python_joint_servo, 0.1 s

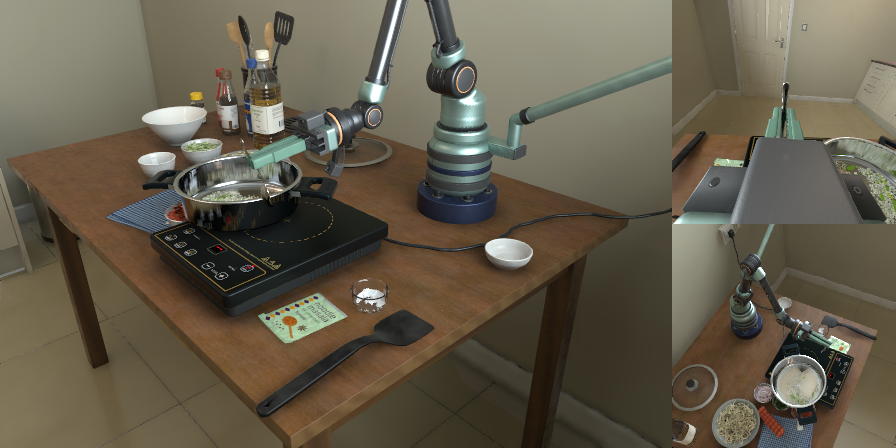R joints 4 15 145 -62 -1, 485 -37 230, 99 -8 -14, -7 -100 1, 7. Camera 948 721 556, -57 -69 -45, -76 65 -3
arm.servo_j([0.076, 0.268, 2.528, -1.088, -0.012])
arm.gripper.move(0.007)

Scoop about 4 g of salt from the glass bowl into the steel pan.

arm.servo_j([-0.054, 0.421, 2.530, -1.284, -0.003])
arm.gripper.move(0.000)
